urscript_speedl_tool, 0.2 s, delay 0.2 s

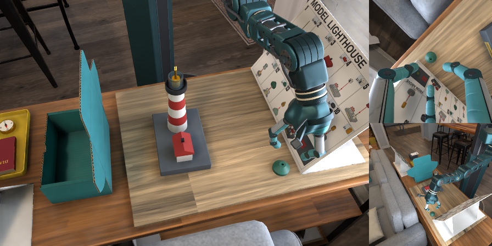R 261 649 424, 0 100 1, -51 -1 86, 60, tips 0 -38 153, 34 19 153, -33 19 153. Base. Camera 792, 0 80 60, 100 1 0

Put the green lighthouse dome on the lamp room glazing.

speedl(in_tool([0.001, 0.002, 0.113, 0.00, 0.00, 0.00]), a=5)
rq_move(152)
set_thumb([0.000, 0.000, 0.000])
set_index([0.000, 0.000, 0.000])
set_middle([0.000, 0.000, 0.000])
set_base([0.000, 0.000, 0.00])
